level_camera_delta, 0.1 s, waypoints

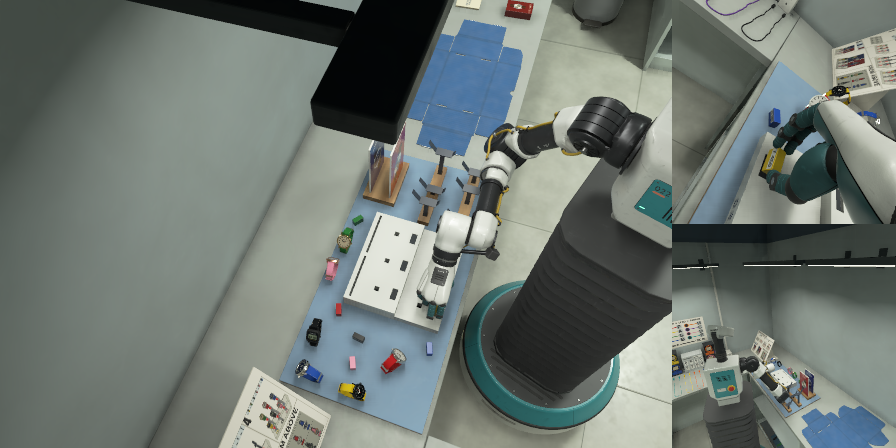R 166 1326 505, -3 99 -11, -37 -11 -92, 25, tips 15 26 124, 24 65 125, 6 66 125, -10 43 56, -22 41 51. Base. Camera 1397, -6 87 49, 100 7 0

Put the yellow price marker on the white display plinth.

R498504501496499496486t501513497i499492498m500496499r500499500l500500500 B500500500
